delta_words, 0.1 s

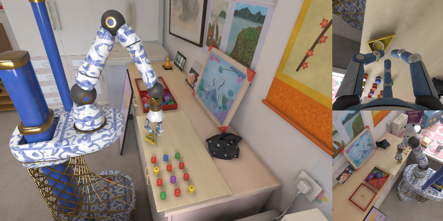R -30 664 769, 1 100 0, 99 -1 11, 19, tips 0 -17 147, 15 9 146, -15 9 146. Base. Camera 723, 2 56 83, 100 -4 0

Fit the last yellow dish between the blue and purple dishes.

R left 2 down 9 near 3 tipaway 0 close 1i500500500m500500500 B500500500
